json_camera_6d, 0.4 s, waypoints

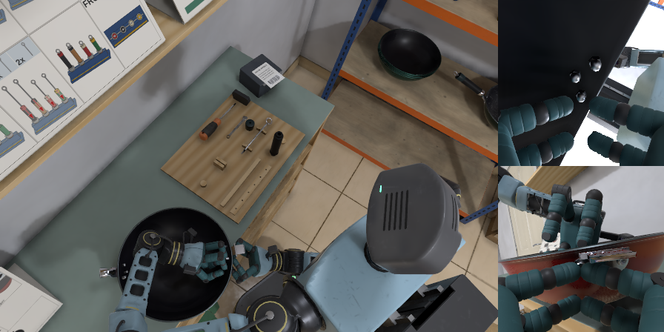R -64 270 1016, -92 -10 -39, -16 -80 58, 0, tips 19 -8 109, 19 8 109, -19 6 111, -19 -7 112. L -57 273 986, 92 28 29, 40 -70 -58, 12, tips 19 14 109, 19 -14 109, -19 -14 109, -19 14 109. Base. Camera 1090, 9 -46 -88
{"right": {"position": [-0.064, 0.270, 1.016], "rotation": [0.366, -0.594, -0.716, -0.158, -0.798, 0.582], "gripper": 0.000, "thumb": [0.019, -0.008, 0.109], "index": [0.019, 0.008, 0.109], "middle": [-0.019, 0.006, 0.111], "ring": [-0.019, -0.007, 0.112]}, "left": {"position": [-0.057, 0.273, 0.986], "rotation": [-0.035, -0.650, 0.759, 0.402, -0.705, -0.585], "gripper": 0.012, "thumb": [0.019, 0.014, 0.109], "index": [0.019, -0.014, 0.109], "middle": [-0.019, -0.014, 0.109], "ring": [-0.019, 0.014, 0.109]}, "base": [0.000, 0.000, 0.000]}

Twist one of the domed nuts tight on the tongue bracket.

{"right": {"position": [-0.063, 0.270, 1.016], "rotation": [0.368, -0.591, -0.717, -0.150, -0.799, 0.582], "gripper": 0.000, "thumb": [0.019, -0.004, 0.106], "index": [0.019, 0.002, 0.105], "middle": [-0.019, 0.004, 0.109], "ring": [-0.019, -0.004, 0.111]}, "left": {"position": [-0.053, 0.252, 0.983], "rotation": [-0.275, 0.301, 0.913, -0.077, -0.954, 0.291], "gripper": 0.012, "thumb": [0.019, 0.014, 0.109], "index": [0.019, -0.014, 0.109], "middle": [-0.019, -0.013, 0.108], "ring": [-0.019, 0.013, 0.109]}, "base": [0.000, 0.001, 0.000]}
